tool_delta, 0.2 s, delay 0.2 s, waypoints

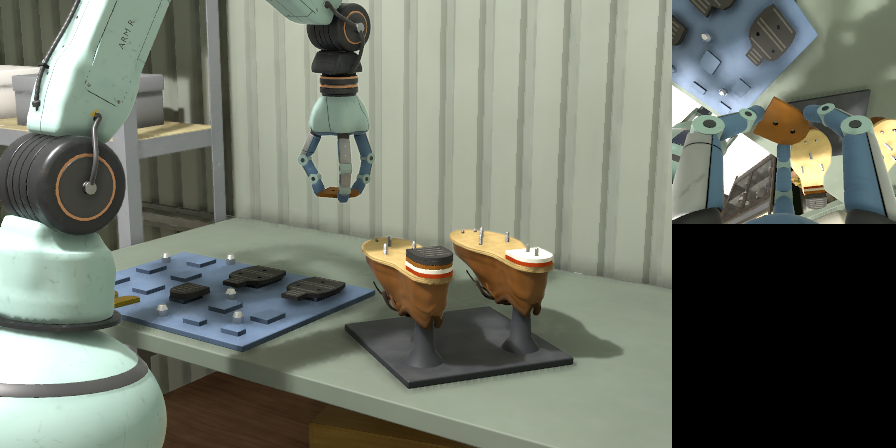R 3 300 1534, 0 100 1, 93 1 -36, 51, tips 0 -33 146, 29 17 146, -30 17 146. Base. Camera 1295, 0 23 97, 100 1 0

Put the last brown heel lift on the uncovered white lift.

R476588499498499535485t500509498i487493496m513492496 B500500500
